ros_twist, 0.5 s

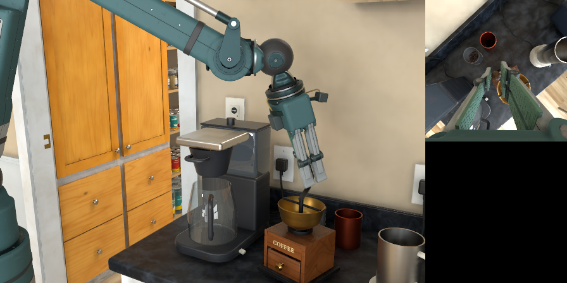R 855 -210 231, 33 2 -94, 4 -100 -1, 24. Camera 392 -1194 577, 21 95 -24, 98 -22 -1

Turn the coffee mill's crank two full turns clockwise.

twist: {linear: {x: 0.040, y: -0.130, z: 0.001}, angular: {x: 0.00, y: 0.00, z: 0.00}}
gripper: {position: 0.019}
